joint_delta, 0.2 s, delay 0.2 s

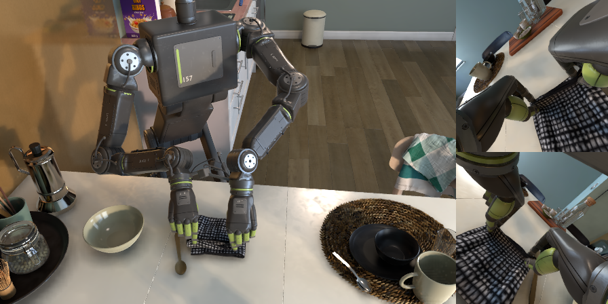R joints 15 27 -29 113 -8 -79 52, 510 -224 43, 24 -8 -97, 92 -30 25, 0, tips 16 36 125, 17 52 126, 6 45 63, -10 43 56, -22 42 51. L joints 77 -2 -102 61 -127 44 -129, 571 -128 35, 3 -2 -100, -86 52 -4, 0, tips 16 -37 125, 16 -56 127, 6 -45 63, -10 -43 56, -22 -41 51. Torso joints 382. Camera 1182 -425 814, -74 35 -58, 45 89 -4

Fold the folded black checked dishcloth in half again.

R506500502492505503497516t499489499i498517499m500499511r500498510l501498508 L481494535478491510467515t499512499i499487498m500501510r500502506l501502508
